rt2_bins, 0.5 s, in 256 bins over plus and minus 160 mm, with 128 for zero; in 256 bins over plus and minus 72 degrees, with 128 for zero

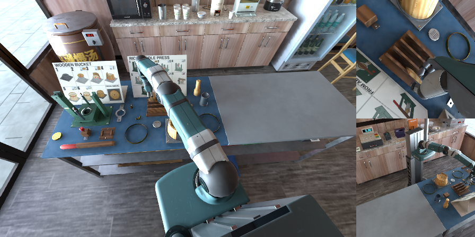R 776 85 130, 60 -16 -78, -75 21 -62, 10, tips 18 54 118, 23 79 97, 4 81 101. Base. Head -19 56. Camera 9 150 835, 53 -19 -83, -33 -94 0

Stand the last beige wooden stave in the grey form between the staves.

0 127 129 107 128 128 129 228 128 128 128 128 128 128 128 128 128 128 128 128 128 128
